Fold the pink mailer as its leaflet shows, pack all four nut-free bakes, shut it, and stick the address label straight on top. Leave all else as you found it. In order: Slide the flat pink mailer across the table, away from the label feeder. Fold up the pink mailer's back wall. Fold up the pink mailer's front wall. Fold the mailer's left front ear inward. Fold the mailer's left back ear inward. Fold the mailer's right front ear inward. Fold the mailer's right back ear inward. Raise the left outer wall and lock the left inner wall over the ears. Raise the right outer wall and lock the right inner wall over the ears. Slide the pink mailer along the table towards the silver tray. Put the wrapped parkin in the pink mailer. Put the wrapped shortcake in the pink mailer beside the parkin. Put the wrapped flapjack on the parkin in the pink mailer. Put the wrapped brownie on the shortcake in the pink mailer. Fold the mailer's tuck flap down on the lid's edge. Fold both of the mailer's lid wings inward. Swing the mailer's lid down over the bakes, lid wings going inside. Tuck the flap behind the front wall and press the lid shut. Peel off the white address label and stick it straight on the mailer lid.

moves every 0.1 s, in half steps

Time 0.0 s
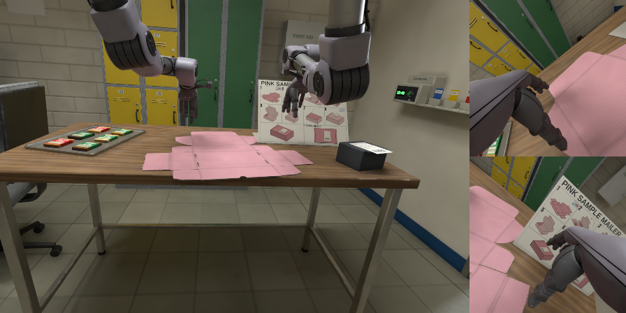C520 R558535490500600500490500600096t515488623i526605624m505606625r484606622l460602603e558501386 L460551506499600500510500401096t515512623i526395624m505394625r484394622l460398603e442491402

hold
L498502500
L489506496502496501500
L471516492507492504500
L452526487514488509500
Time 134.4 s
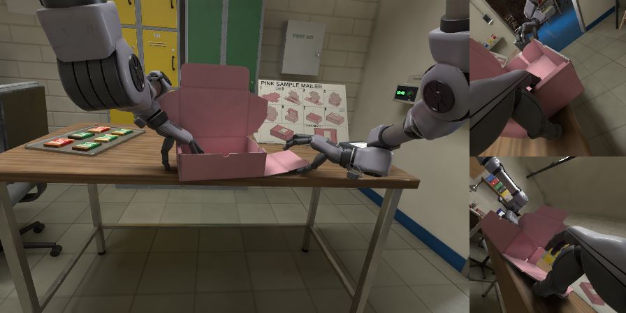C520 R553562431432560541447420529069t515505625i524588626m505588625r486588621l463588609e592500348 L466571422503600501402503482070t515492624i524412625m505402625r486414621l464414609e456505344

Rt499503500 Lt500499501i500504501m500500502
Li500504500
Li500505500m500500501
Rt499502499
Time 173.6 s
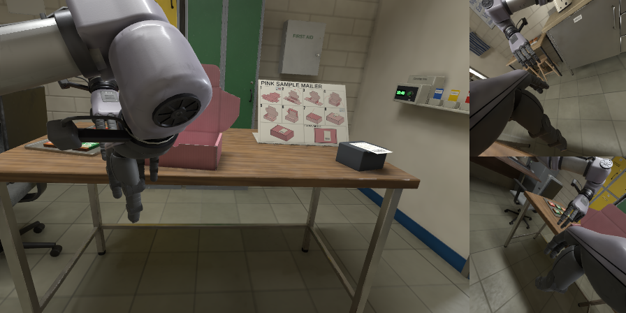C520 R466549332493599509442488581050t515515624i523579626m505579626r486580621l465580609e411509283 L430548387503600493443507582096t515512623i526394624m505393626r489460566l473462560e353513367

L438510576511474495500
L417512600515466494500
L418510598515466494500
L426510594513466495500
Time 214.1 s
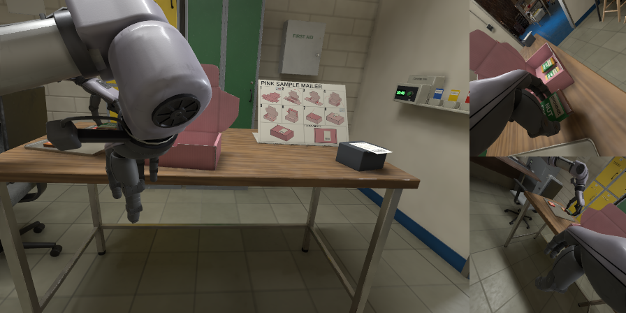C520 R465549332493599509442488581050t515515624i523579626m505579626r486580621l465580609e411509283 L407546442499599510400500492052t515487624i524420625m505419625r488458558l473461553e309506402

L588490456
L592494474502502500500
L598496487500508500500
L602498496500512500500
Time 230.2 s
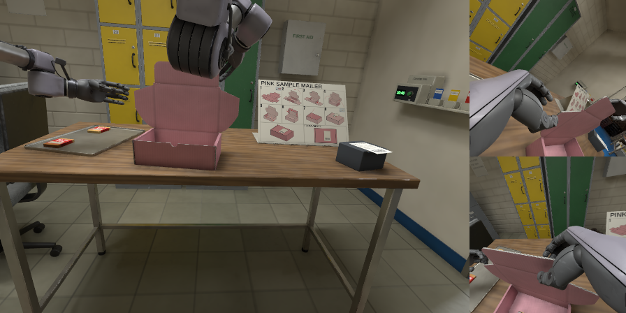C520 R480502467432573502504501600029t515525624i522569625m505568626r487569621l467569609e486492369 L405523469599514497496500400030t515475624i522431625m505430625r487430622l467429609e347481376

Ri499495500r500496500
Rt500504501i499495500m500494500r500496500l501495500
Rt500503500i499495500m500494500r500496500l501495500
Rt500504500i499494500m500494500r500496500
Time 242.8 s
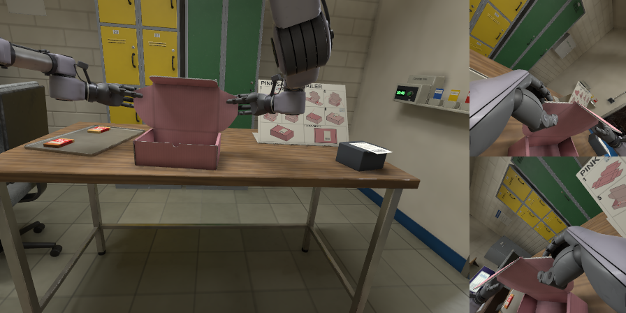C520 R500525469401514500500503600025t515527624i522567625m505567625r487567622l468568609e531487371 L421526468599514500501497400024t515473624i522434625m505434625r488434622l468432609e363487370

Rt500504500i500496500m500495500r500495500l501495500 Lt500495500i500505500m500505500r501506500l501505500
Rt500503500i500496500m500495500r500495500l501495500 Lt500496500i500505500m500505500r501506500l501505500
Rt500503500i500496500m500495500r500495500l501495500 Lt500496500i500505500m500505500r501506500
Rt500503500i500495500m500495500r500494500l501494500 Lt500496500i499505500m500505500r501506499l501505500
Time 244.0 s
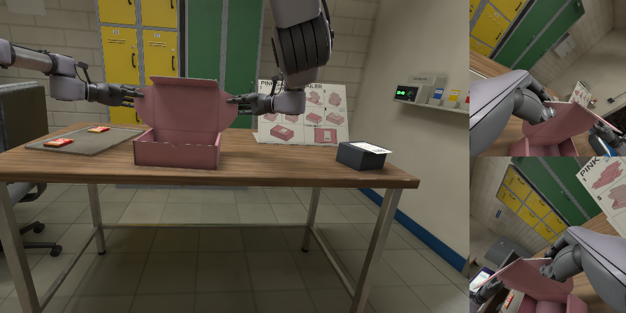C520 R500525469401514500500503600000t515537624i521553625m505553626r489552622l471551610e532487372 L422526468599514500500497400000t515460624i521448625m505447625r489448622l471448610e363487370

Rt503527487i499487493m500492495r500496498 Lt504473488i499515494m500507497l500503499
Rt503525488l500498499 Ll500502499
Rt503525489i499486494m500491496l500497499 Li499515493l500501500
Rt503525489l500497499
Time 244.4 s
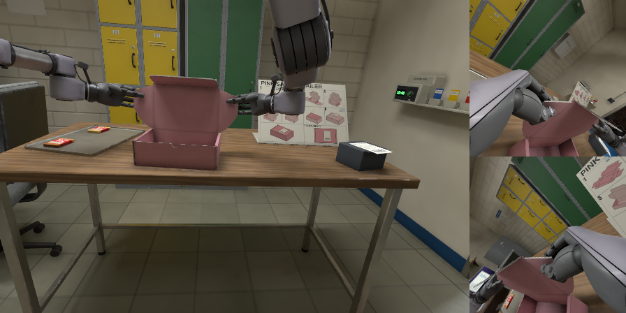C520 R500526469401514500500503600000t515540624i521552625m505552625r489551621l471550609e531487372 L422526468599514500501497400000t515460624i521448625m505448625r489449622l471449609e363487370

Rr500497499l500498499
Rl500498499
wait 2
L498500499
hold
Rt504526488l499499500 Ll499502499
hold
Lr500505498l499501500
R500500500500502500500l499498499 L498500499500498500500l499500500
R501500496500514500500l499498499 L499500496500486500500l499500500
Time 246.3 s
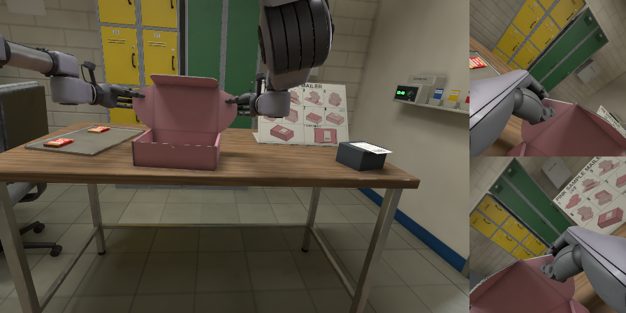C520 R499525466412516544545502589000t515540624i521552625m505551625r489551621l471551609e522487348 L422525466588516544545498411000t515460624i521447625m505448625r489449622l471448609e377485350

R486500483499522502500l499498499 L515500484498478499500l499502499
R484500483500514502500l499498499 L516500482500486498500l499503499
R482500484500508502500l499499500 L516500482500492498500l499502499
R479500482m500491495r500498499l498500500 L519500483500496498500l498500500
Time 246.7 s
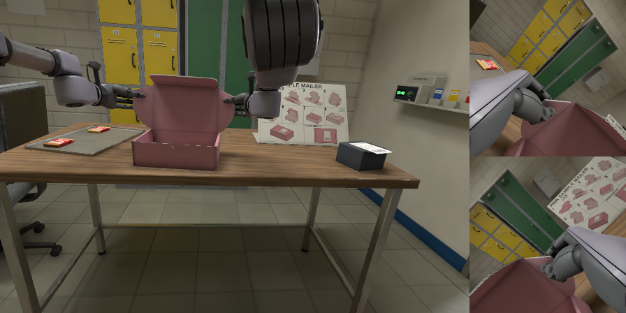C520 R498525463417516554555502583000t515540623i521553625m505552625r489551621l471550608e516487341 L423525463582516554555497417000t515460624i521447625m505448625r489449622l471450609e384483344

R477500483498502500500 L523500484
R476500485 L523500486
R476500487 L524502488
R479502491t503525489i499484493r500499500 L521502493
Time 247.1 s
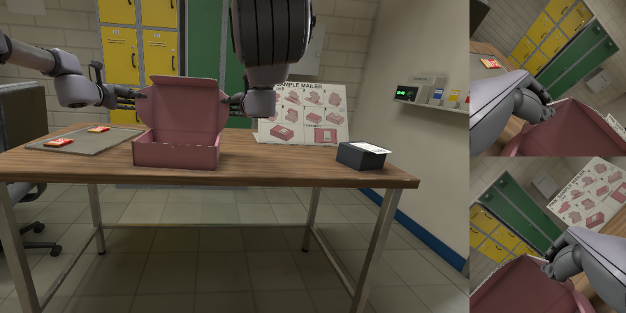C520 R496525460419517556557503582000t516540624i521554626m505553625r489551621l471550609e513486338 L426525459581516556557497418000t516460624i521446625m505446625r489449622l471449609e387481341

Rt503525488i499485493m500491496r500498499 L518502498501502498500
hold
hold
R484500502500494502500
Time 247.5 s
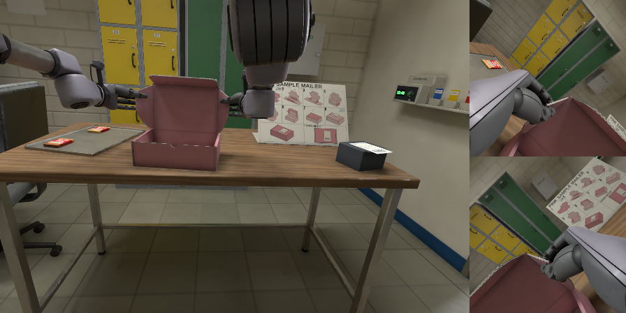C520 R495525459419517557558502581000t515540623i521554625m505554625r489551621l471550609e512486337 L426525459580517557559498419000t516459624i521446626m505446625r489449622l471449609e387481341

hold
hold
R479500497t502519492i499488495m500492497r500498499 L518500496t502480491i499513495m500506497r500503499
R474500494t501507498i500496499m500497499r500499500 L523500492t501493498i500504499m500502500r500501500
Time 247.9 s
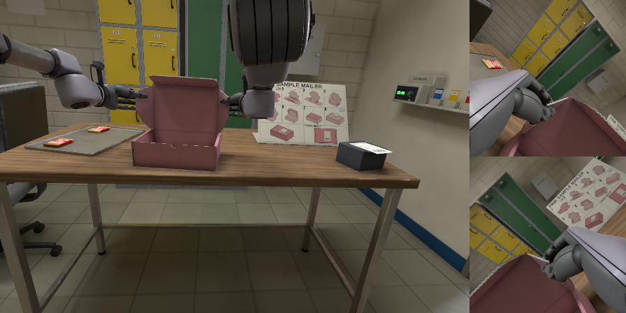C520 R495525459420517557558502581000t515540623i521555625m505555625r489551621l471550609e512486337 L426525459580517558559498419000t516459624i521445626m505445625r489449622l471449609e387481340

R471500490t500499500i500499500m500499500r500501500 L524500490t500501500i500500499m500501500r500499500
R471500492i500499500m500499500l500501500 L527500492i500500499m500501500l500499500
R472500494t499500499i500499499m500498499l500502500 L525500494t500499499m500502499l500498500
R472500496m500497499r500500499 L524500496t500496499i500503500m500503499r500500499
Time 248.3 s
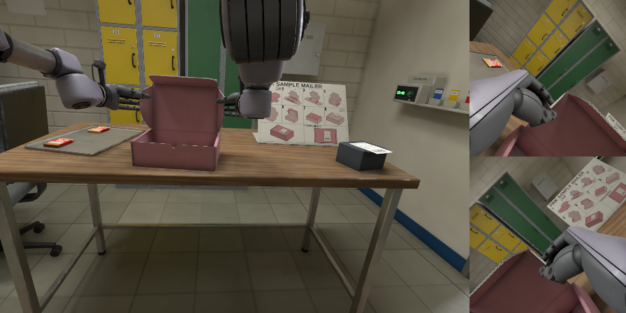C520 R493525457420517557558502581012t516534625i522560627m505561627r489554622l471551609e510485335 L429525457580517558559497419013t516467625i522439626m505439627r489445623l471448609e390480339

R475500498t500502499i500498499m500498498r500502499l499504500 L524500498t500496498i500502499m500503498r500499499l499496500
R475500500t500499499i500501498m500500498r499506500l499506500 L523500501t499499498i500500498m500501497r499492500l499494500
R480500501t499497499i500503498m500502497r499512500l498509500 L520502499t499501498i500499498m500501497r499492499l498489501
R482500502t499497499i500500497r499510500 L516502500t499501498i500501497m500502497r499490499l498490501
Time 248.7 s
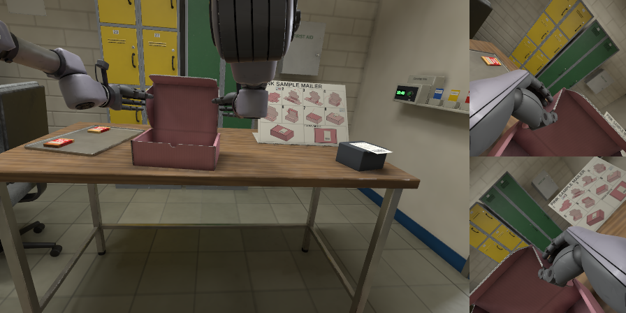C520 R490525456419517557558503582022t516529624i522567626m505566626r488560621l470557608e507485334 L431525456580516557559497419023t516471624i522432626m505433626r488439622l469441609e393480338

R486500501r500505500l498508501 Lm500503497r500495499
Rt499499500m500498499 Lt499499499i500505498m500504498r500498500l499497500
Rt500508499i500498500m500499500r500498500l500502501 Lt500493499i500504499m500502499r500503501l500501500
Rt501509499i500497500 Lt500492499i500505500m500502500l500502500
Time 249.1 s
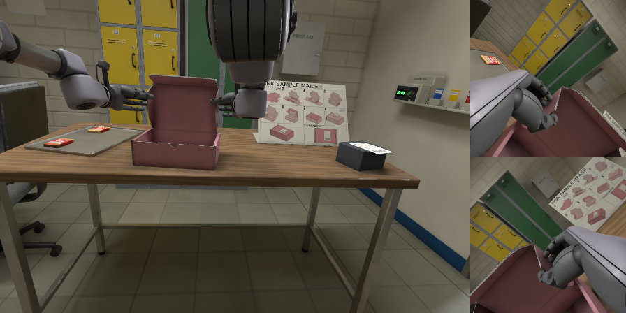C520 R489525456419516556557503582026t515527624i522569625m505567625r488565621l468565610e506485335 L432525456581516557558497419026t515472624i522431625m505433624r488435622l468435610e394480338

Rr500498500l500499500 Lr500503500
hold
hold
R502500501 L496500501
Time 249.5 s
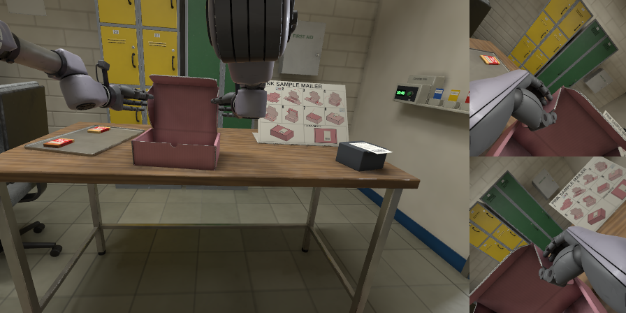C520 R489525456419516556557503582024t515531624i523570625m505569625r488563621l468564610e506485335 L432525456581516557558497418024t515469624i523430626m505431625r488438622l469437610e394480338

R513500503t500501500i500497500m500499500r500503500l499503500 L486500501t500499500i500504499m500501500r500497500l499497500
R521500503t500493500i500502500m500503500r499508501l498508500 L480500501t500506501i500499500m500497500r499492500l498492500
R523500503t500486501i501506500m500507500r499511500l498509500 L476500502t500513501i501494500m500493500r499489500l498491500
R525500500i501506500m500506500l498508500 L476500502500502500500i501493500r499491500l498491500
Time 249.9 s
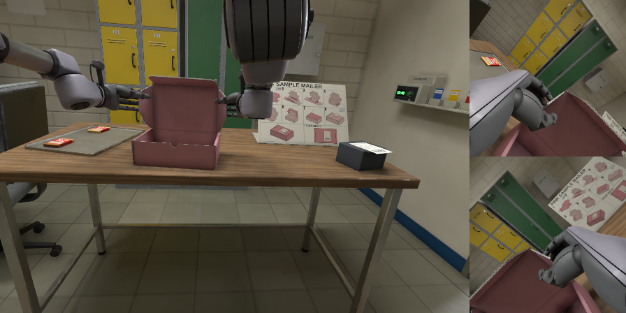C520 R493525457418516555556503583030t515527624i523571625m505571625r487570622l467571610e512485335 L428525456582515556557497418029t515473624i523430626m505429625r487431622l467430610e387480339

R525500500 L473500500i501494500l499495500
R527500500 L475500500t500503500i500498500
R527500500 L475500500e443498512
R527500500 L475500500i500501500
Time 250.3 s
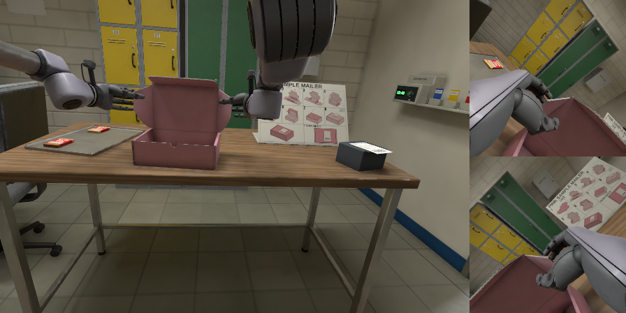C520 R499525456418516555556503583040t515520624i523575625m505574625r487575621l466575610e520484336 L423525456582516555556497417040t515480624i523425625m505426625r487426622l466425610e377480341

R525500500 L473500500
R525500500 L473500500
R525500500 L473500500
R525500500 L475500500
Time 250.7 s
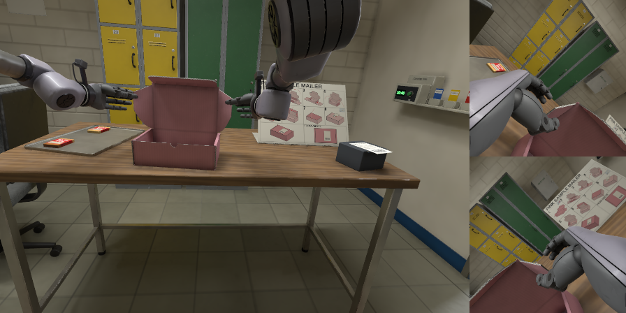C520 R504525456418516555556503583040t515520624i523575625m505574625r487575621l466575610e526482337 L417525456582516555556497417040t515481624i523426625m505426625r487426622l466425610e367479343

R525500500 L478498501
R516500500 L485500499
hold
L500500500
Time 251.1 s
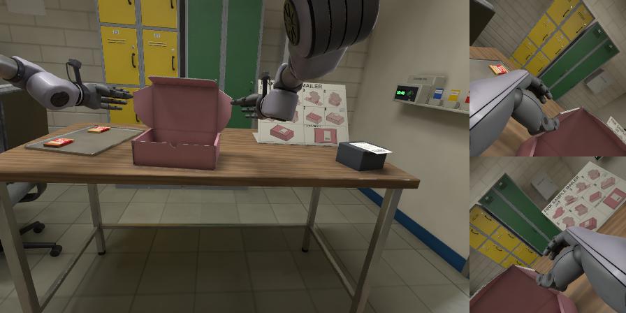C520 R507525457418516555556503583040t515520624i523575625m505574625r487575621l466575610e531481337 L414525456582516555556497417040t515481624i523426625m505426625r487426622l466425610e363478344

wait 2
L500500500
hold
R498500500
hold
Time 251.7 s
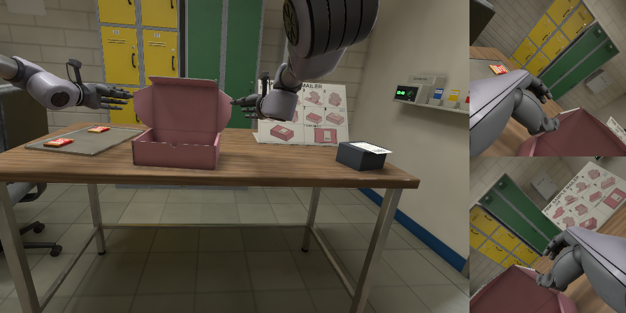C520 R507525457418516555556503583040t515520624i523575625m505574625r487575621l466575610e530481337 L414525456582515555556497417040t515481624i523426625m505426625r487426622l466425610e363478344

hold
hold
R502492501500490500500 L499492502500512500500
R503486505500480500500 L497486505500522500500
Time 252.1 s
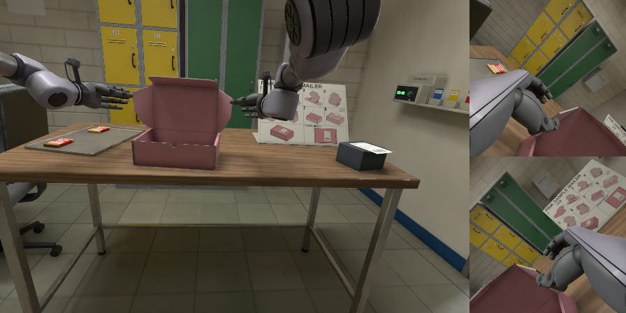C520 R507524456416516551552503585040t515520624i523575625m505574625r487575621l466575610e531481338 L414524456585515551552497415040t515481624i523426625m505426625r487426622l466425610e362478345

R506482509500474500500 L494480508500526502500
R506482509500474500500 L494480508500526500500
R507490513500468500500 L491490513500534500500
R510506524500456500500 L486508526498546500500
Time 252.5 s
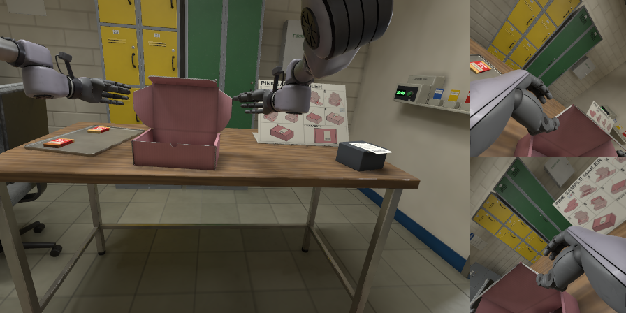C520 R508521458407516532533503595040t515520624i523575625m505574625r487575621l466575610e538480344 L413521457594515530531497405040t515481624i523426625m505426625r487426622l466425610e357478348

R507518539500446500500 L489518540499556502500
R497522548500444498500 L501522549500558502500
R481518552498442499500 L518520551500558500500
R464512558498440499500 L536512557500560500500
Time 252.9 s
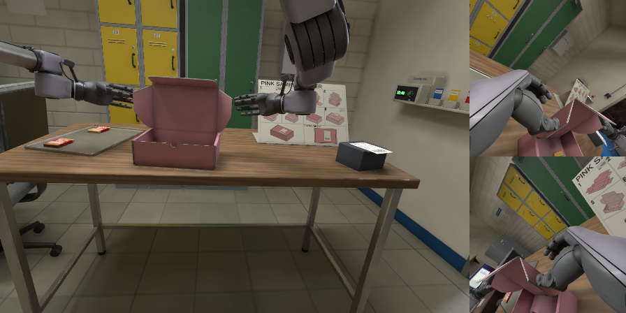C520 R506525466402516493493503600040t515520624i523575625m505574625r487575621l466575610e537485370 L415525465598516490490497400040t515481624i523426625m505426625r487426622l466425610e353483370

R465502550500454498500 L539502550500548502500
R479498525500476498500 L523498525500526502500
R494502499
hold
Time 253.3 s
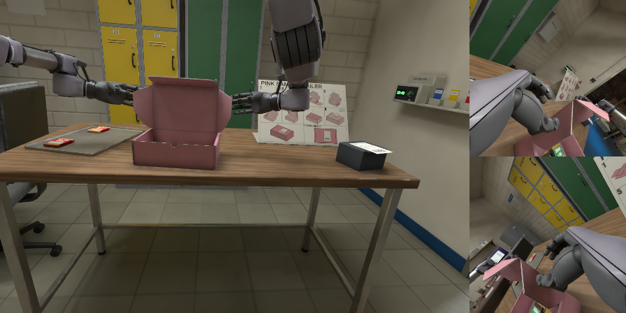C520 R502526470404516477477504597040t515520624i523575625m505575625r487575621l466575610e533485387 L419525469595516474474497404040t515481624i523426625m505426625r487426622l466425610e359487384

hold
hold
hold
R500500500 L500502502
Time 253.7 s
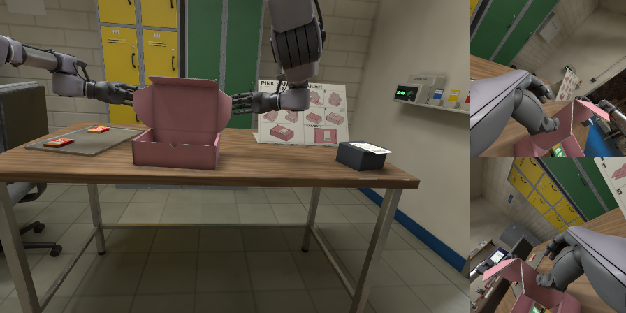C520 R502525470404517477478504597040t515520624i523575625m505575625r487575621l466575610e533485387 L419525469595516474474497403040t515481624i523426625m505426625r487426622l466425610e359487384

hold
hold
hold
hold
R484500485 L516498490
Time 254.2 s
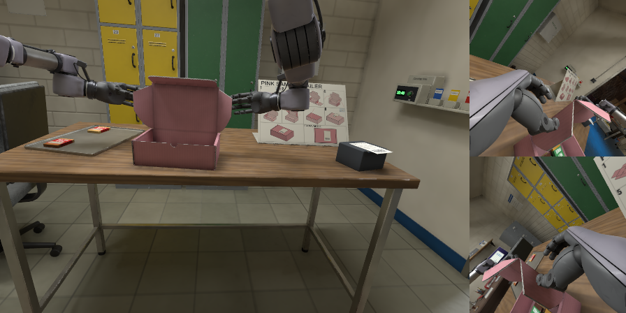C520 R502525470404517477478504597040t515520624i523575625m505575625r487575621l466575610e533485387 L419526470595516474474497403040t515481624i523426625m505426625r487426622l466425610e360487384

R466498471 L532498478
R457500465 L541500472
R454500472 L543500475498498500500
R451500483 L548498486
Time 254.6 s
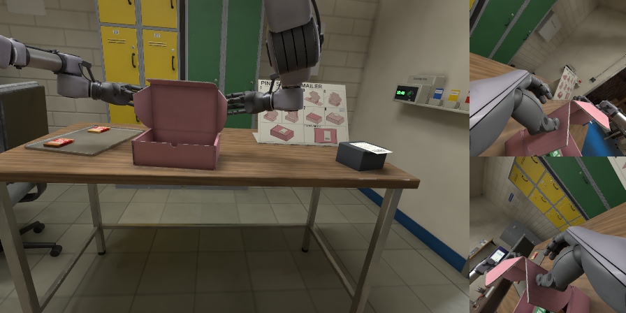C520 R495525465404517477478504597040t515520624i523575625m505575625r487575621l466575610e529488379 L426525465595516474475497403040t515481624i523426625m505426625r487426622l466425610e365489379

R451498491t500499500 L549500490500500500500
R466500496 L532500496
L514498499
R496500499 Lt501499500
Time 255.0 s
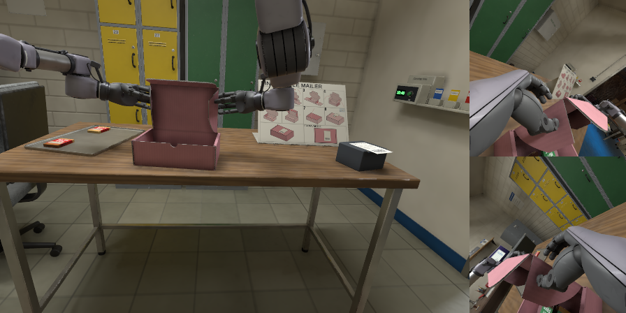C520 R488525463404517477477504597041t514519624i523575625m505575625r487575621l466575610e525489376 L432525464595517474474497403041t514481624i523426625m505426625r487426622l466425610e371490377

hold
R497502497502500501500 L501500498502500500500
R496506484515500501500 L500506484516500500500
R496512468529500499500 L501510469531500499500
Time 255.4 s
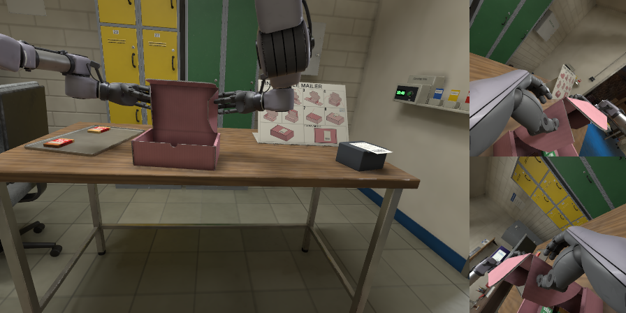C520 R488525463404517478477500597041t515519624i523575625m505575625r487575621l466575610e525489376 L432525463595518475474501403040t515481624i523426625m505426625r487426622l466425610e370490376

R498516457537500499500 L500516459537498499500t501499500
R499518459539500501500t500501500 L500516459539498499500
R499516463541500500500 L499518461539498499500
R497520464541500499500i500499500 L499520463539500499500
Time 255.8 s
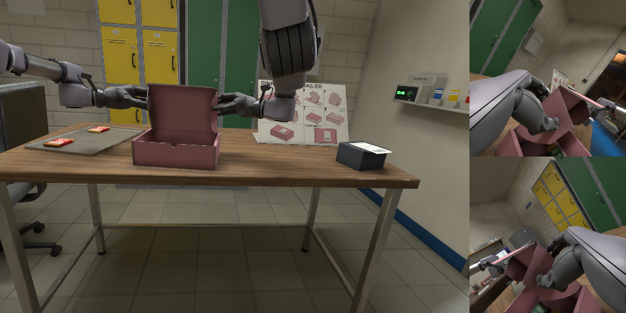C520 R488529455404523483477473594041t516519624i523575625m505575625r487575621l466575610e526489371 L432529456595523481475527407040t516480624i523425625m505426625r487426622l466425610e369489372

R497522464539500499500 L500522465539500499500
R498522467535500500500i500498500 L498522467537500499500i500501500
R499516480525500500500 L499516480525500500500
Rt499500501 Lt499499501i500502500
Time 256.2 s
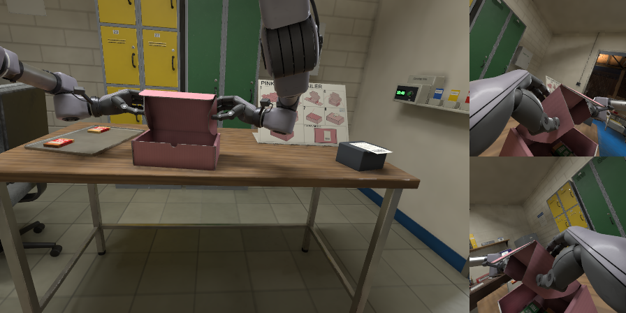C520 R487533449404527489477452585041t516519624i523576625m505575625r487575621l466575610e526489369 L432533450596527487475548416040t516481624i523425626m505426625r487426622l466425610e369489371

Ri500497500
hold
Rt499501500 Lt499499500
R501508494508500500500 L501506494510500500500
